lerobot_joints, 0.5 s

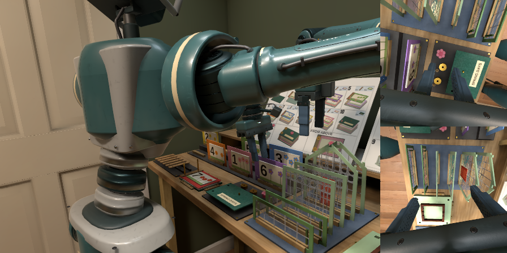R joints 114 72 -101 126 -77 95 -37, 346 -290 259, 0 0 -100, 100 1 0, 94. L joints 93 -1 -101 92 -88 68 -12, 368 -127 144, 1 -18 -98, -97 25 -5, 30. Torso joints 404. Base. Camera -300 -516 409, 68 71 -20, 71 -70 -7
{"right_j1.pos": 113.6, "right_j2.pos": 72.3, "right_j3.pos": -100.8, "right_j4.pos": 126.1, "right_j5.pos": -77.4, "right_j6.pos": 95.5, "right_j7.pos": -36.8, "right_grip.pos": 85, "left_j1.pos": 93.4, "left_j2.pos": -0.7, "left_j3.pos": -101.3, "left_j4.pos": 92.3, "left_j5.pos": -87.8, "left_j6.pos": 68.0, "left_j7.pos": -11.9, "left_grip.pos": 27, "t1.pos": 404.3, "forward.pos": 0.0, "left.pos": 0.0, "turn_left.pos": 0.0}

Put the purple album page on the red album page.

{"right_j1.pos": 113.6, "right_j2.pos": 72.3, "right_j3.pos": -100.8, "right_j4.pos": 126.1, "right_j5.pos": -77.3, "right_j6.pos": 95.5, "right_j7.pos": -36.8, "right_grip.pos": 85, "left_j1.pos": 89.2, "left_j2.pos": -3.6, "left_j3.pos": -101.0, "left_j4.pos": 73.2, "left_j5.pos": -85.1, "left_j6.pos": 69.2, "left_j7.pos": -28.5, "left_grip.pos": 24, "t1.pos": 404.2, "forward.pos": -0.2, "left.pos": 0.0, "turn_left.pos": 0.0}
